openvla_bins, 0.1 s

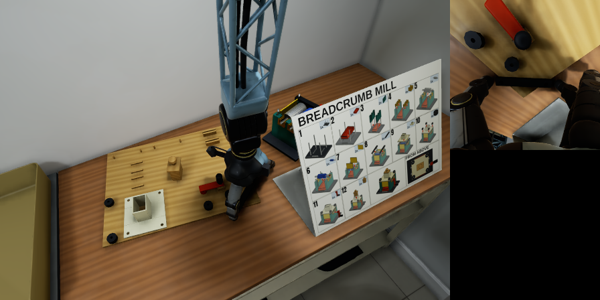R 59 118 733, 8 66 75, 48 -69 55, 126, tips 0 -77 176, 30 116 165, 0 73 179, -30 117 163. Base. Camera 653, -8 -67 -74

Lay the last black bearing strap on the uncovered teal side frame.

128 128 128 128 128 128 211 128 128 128 128 128 128 128 128 128 128 128 128 128 128 128
